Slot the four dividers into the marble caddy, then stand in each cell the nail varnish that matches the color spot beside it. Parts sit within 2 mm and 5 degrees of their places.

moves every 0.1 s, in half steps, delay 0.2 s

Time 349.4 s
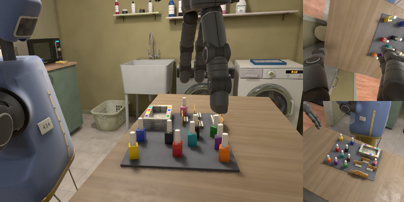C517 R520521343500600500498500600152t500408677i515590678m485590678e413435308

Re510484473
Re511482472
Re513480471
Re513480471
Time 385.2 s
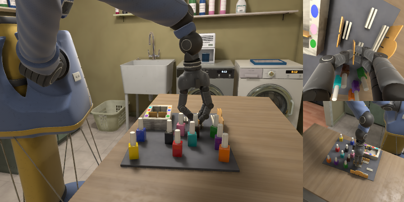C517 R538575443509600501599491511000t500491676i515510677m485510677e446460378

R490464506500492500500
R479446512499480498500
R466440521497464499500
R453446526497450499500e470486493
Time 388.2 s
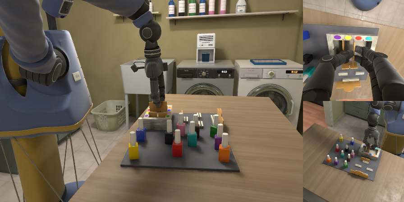C517 R504565461507599508515491598000t500491676i515510677m485510677e428455372

R499500503500498507500
R501500502501498509500e514508501
R503500501501500509500
R501500502
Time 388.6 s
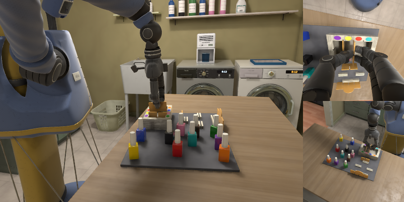C517 R504565461503600509514491599000t500491676i515510677m485510677e430455373

hold
R499498503
hold
hold
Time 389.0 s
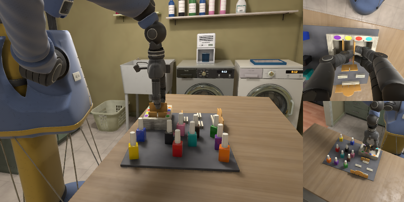C517 R504566461501600509515491598000t500491676i515510677m485510677e432455374

R498504501501500502500
R498512501
R498522501
R497526502
R497522502
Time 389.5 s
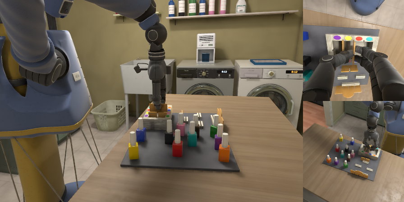C517 R505568461500600509515491598000t500491676i515510677m485510677e433456374

R498512501
R498504501
hold
hold
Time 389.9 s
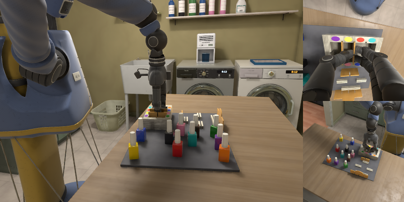C517 R504572461500600509515491598000t500491676i515510677m485510677e434457373

Rt500510496i500492497m500492497
Rt500501500i500499500m500499500
Rt500498500i500501500m500501500
Rt500497500i500503500m500503500
Rt500497499
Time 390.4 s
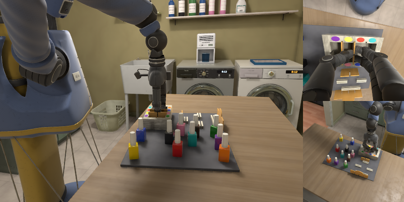C517 R504572461500600509515491598000t500490676i515511678m485511678e434457373

Rt500497500
Rm500501500
Rt500496501m500499500
R497492502m500499500
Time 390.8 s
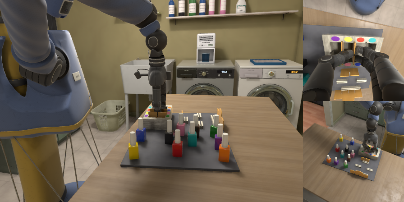C517 R504572461500600509515491598002t500489675i515513678m485513678e434457373

R497482502
R498470501500502500500t500496501
R501462502500506500500m500501500
R507464500500516500500i500501500
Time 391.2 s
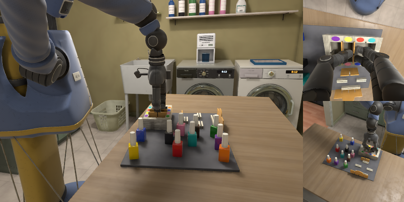C517 R504570461500600509515491598005t500486676i515513678m485513678e433456374

R516472500500532500500m500502500e498502497
R524482497500548500500e505506497
R528488497500558500500e507506500
R532492495500564500500i500501500e508504502
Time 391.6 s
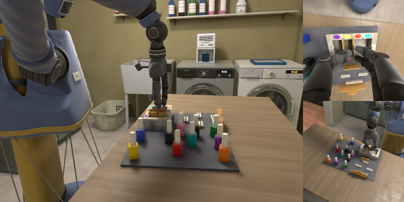C517 R507564460502600509532491594008t500484676i515514678m485514678e432454374

R532494495499566498500e512504504
R529496494499564498500e515502505
R532496495499566498500e518502506
R532498495500566500500e520502509
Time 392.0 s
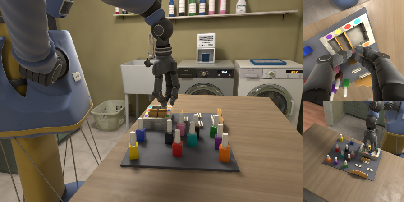C517 R515563458506600507575491566008t500484676i515515678m485515678e435454376

R533500496500566500500e523502512
R533502496499564498500e523502512
R528504497499560498500e525502511
R526508496499554498500e525504511
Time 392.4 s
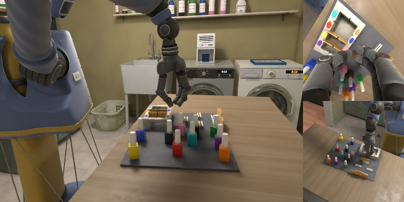C517 R521563457508600504595492530008t500484676i515515678m485515678e440453379

R521510497499544498500
R512514497500530500500
R504516500500516500500
R501512502
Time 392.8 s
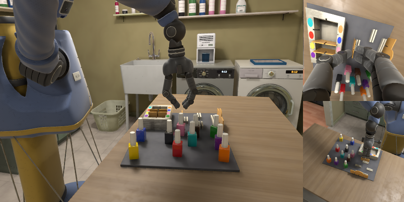C517 R527566456509600500599491494008t500484676i515515678m485515678e444453381

hold
hold
R497496502
hold
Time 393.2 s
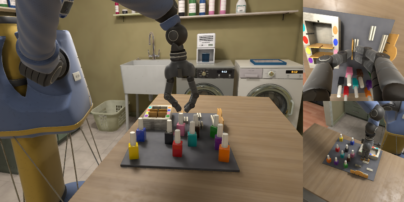C517 R527568455508600500599492489008t500484676i515515678m485515678e445453381

R497502502t500498500i500501500m500502500
R497508502
R497516502
R497524502
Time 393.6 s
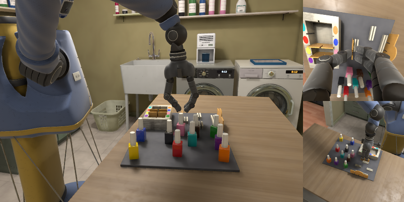C517 R527569455509600500599491490010t500483676i515515678m485515678e445454381

R497526502
R498518501
R498508501
hold
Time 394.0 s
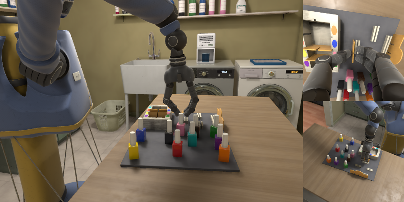C517 R527574455508600500599492490012t500482676i515516678m485517678e447456381

R497498502
hold
hold
Rt500504500i500496500m500496500
hold
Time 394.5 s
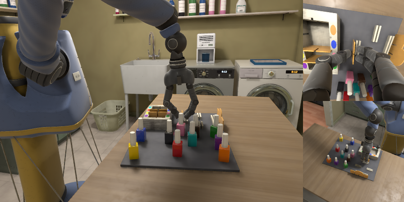C517 R527575455509600500599491490012t500482676i515516678m485517678e447456381

Rt500504500i500496500
Rt500504500i500495500m500496500
Rt500504500m500496500
Rt500504500i500495500m500496500
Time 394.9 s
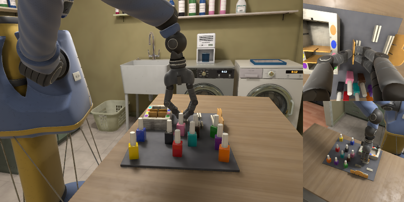C517 R527575455509600500599491490003t500487676i515512678m485513678e447456381

Rt500499500i500499500m500501500
Rt500507497i500494498m500495498
Rt500515493i500489495m500489495
Rt500521489i500485492m500484493
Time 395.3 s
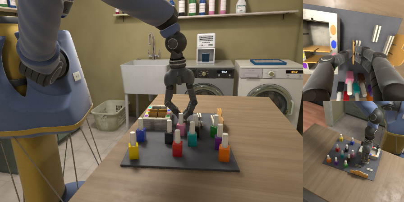C517 R527575455509600500599491490000t500487677i515509678m485511678e447456381

R498490504
R498478504i500484493m500484493
R491460505499490498500t500519491
R483444510497472499500e477486497
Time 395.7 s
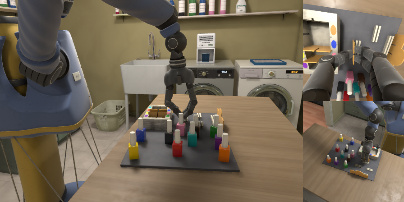C517 R527573456509600500599491490000t500490676i515509677m485510677e447455381

R474440516497454499500
R469450521497440499500
R467462522496434500500
R465474523496432500500
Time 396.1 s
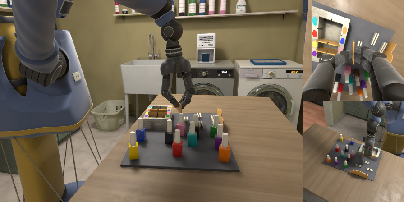C517 R522562458510600501597490520000t500490676i515509678m485510677e440451381

R465480523497430499500e481498493
R462486523497430499500e483504487
R464490522497432499500e484504489
R465492523497432499500e485504490
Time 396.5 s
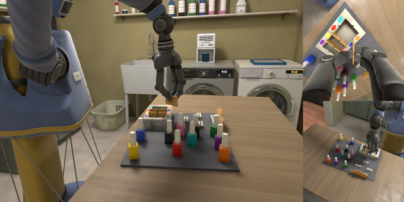C517 R515558463509600503576491565000t500490676i515509678m485510677e436448380

R465496523499432498500
R467500522499436498500
R470506520499446498500
R477512516499458498500
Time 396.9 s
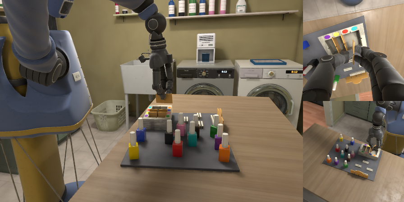C517 R508558467509599506536491593000t500490676i515509678m485510677e433448379

R485516509500472500500
R491520505
R498516504
R499506503500500500500
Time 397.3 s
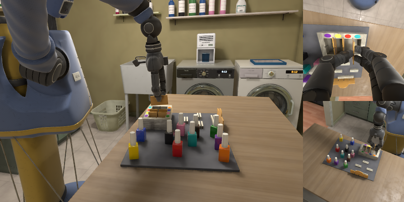C517 R505562469508599507515491598000t500490676i515509678m485510677e433449379

R498498501
hold
hold
R497498499501502502500
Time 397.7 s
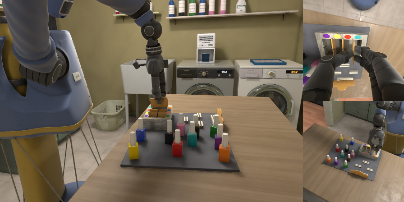C517 R505563469508599508515491598000t500490676i515509678m485510677e434449379

R497500499501506502500
R497500499
R497502502
R497502502
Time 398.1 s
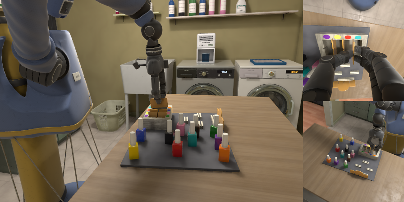C517 R505563469507599508518491598000t500490676i515509678m485510677e434450378

R497504502
hold
R494500501501500502500
R497500502502500503500e504516491
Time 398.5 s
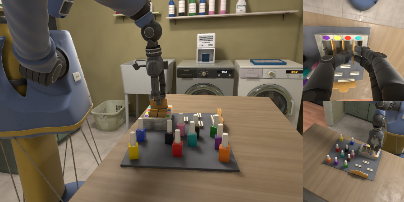C517 R505564469507599508518491598000t500490676i515509678m485510677e434450378

R498502501501500506500e511514496
R501502502501500509500
R501502502501500509500
R501502502
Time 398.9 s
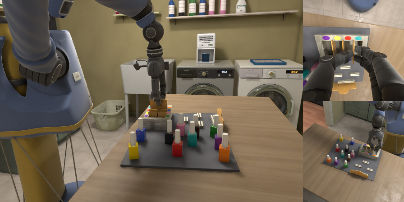C517 R505565469503600509518490598000t500490676i515509678m485510677e436451378

hold
hold
R498506504
R498516504
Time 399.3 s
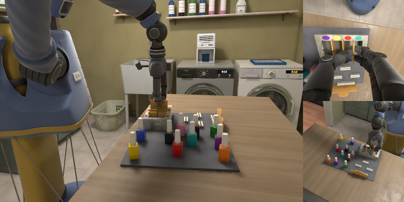C517 R505565469501600509518491598000t500490676i515509678m485510677e437451379

R499524503498500501500
R498526501
R498520501
R497512502499500498500
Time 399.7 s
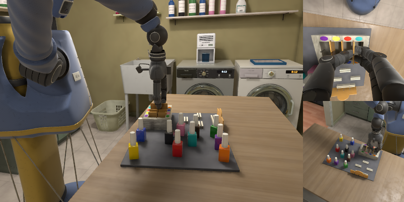C517 R506570469500600509518491598000t500490676i515509678m485510677e440452379

hold
hold
hold
Rt500510496i500492497m500492497
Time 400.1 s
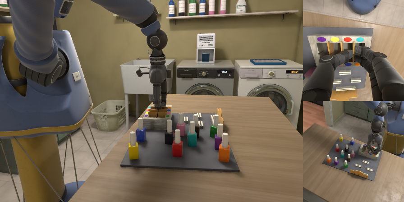C517 R505572469501600508518492598000t500489677i515510678m485511678e440453379

Rt500501500i500499500m500499500
Rt500499500i500501500m500501500
Rt500497500i500503500m500503500
Rt500497499i500503499m500503499
hold
Rt500497500i500502500m500502500
Rm500501500
R498492501t500497501
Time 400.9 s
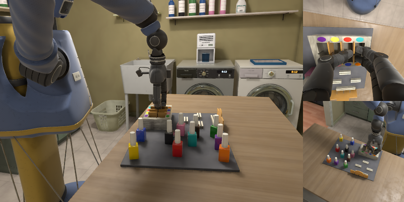C517 R505572469501600508518492598003t500487675i515512678m485514677e440453379

R498480501t500496501
R503464501500496500500m500499500
R509446499500492500500t500499500i500502500m500500501
R526442493500478500500e490486506
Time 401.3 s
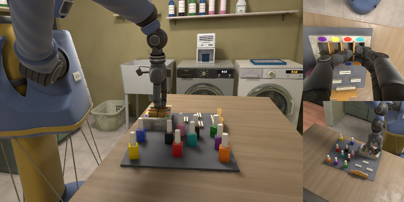C517 R506570469501600508518492598007t500484676i515513678m485514677e439451380

R552448485500458500500e505484516
R571460478500442500500t500500501e521480527
R579472476499436498500e531476535
R579480476499434498500m500501500e536476541
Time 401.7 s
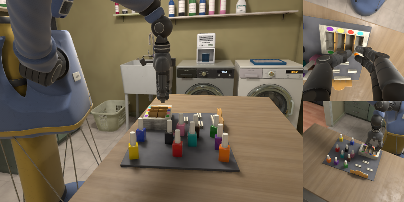C517 R513559466499600509496491600009t500484676i515515678m485514678e439446383

R579486476499434498500e540478546
R579490476499434498500e542480550
R579494473499432498500e546484549
R579498476499432498500e555504537
